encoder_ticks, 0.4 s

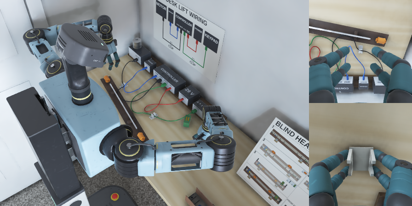R joints 89 36 -114 89 89 -65 -43, 496 -175 22, 0 0 -100, -11 99 0, 39, tips 19 -26 131, 19 29 131, -19 28 131, -19 -27 131. L joints 113 95 -107 121 -89 96 117, 365 403 195, 0 0 -100, -1 100 0, 40, tips 19 28 131, 19 -28 131, -19 -28 131, -19 28 131. Torso joints 660. Base. Camera -169 -679 1142, 42 55 -72, 80 -60 0
3057,2463,749,3060,3065,1306,1555,39,19,-26,131,19,29,131,-19,28,131,-19,-27,131,3339,3124,827,3421,1038,3139,3377,40,19,28,131,19,-28,131,-19,-28,131,-19,28,131,660,0,0,2048

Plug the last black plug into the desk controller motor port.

3046,2454,741,3048,3060,1321,1555,24,19,-15,128,19,11,126,-19,10,126,-19,-11,126,3337,3124,825,3421,1036,3136,3377,40,19,28,131,19,-28,131,-19,-29,131,-19,28,131,662,0,0,2048
